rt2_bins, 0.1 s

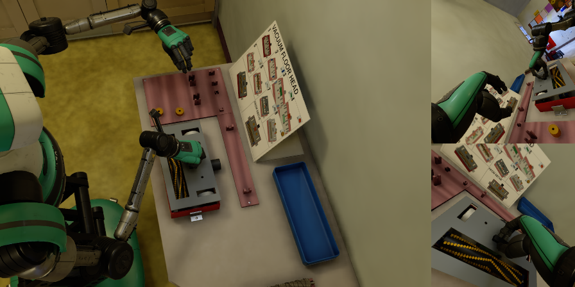R 459 65 847, -1 -1 -100, 100 -4 -1, 8, tips 15 38 124, 23 61 125, 7 62 125, -10 42 56, -22 42 51. L 508 341 961, 26 -61 -75, -26 70 -66, 38, tips 15 -20 124, 24 -73 125, 6 -73 125, -10 -40 66, -21 -39 60. Base. Camera 295 -560 2171, 17 44 -88, 96 -27 5

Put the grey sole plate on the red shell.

0 128 128 128 128 128 128 255 128 128 128 128 128 128 128 128 128 128 128 128 128 128 128 128 128 128 128 128 128 155 128 128 128 128 128 128 128 128 128 128 128 128 128 128 128 128 128 128
